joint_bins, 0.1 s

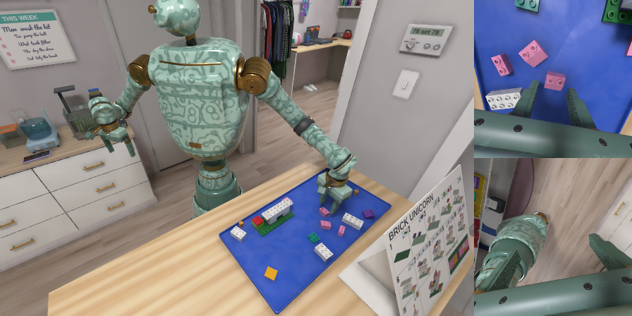R joints -8 47 5 145 161 165 145, 241 -336 148, -3 0 -100, 0 -100 0, 110. L joints -22 35 41 104 87 -123 -25, 209 558 51, 0 1 -100, -70 -71 -1, 45. Torso joints 374. Base. Camera 826 426 686, -76 -27 -60, -32 95 -3

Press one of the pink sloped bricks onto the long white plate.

128 128 128 128 128 128 128 255 129 126 127 126 124 130 125 104 128 128 128 128
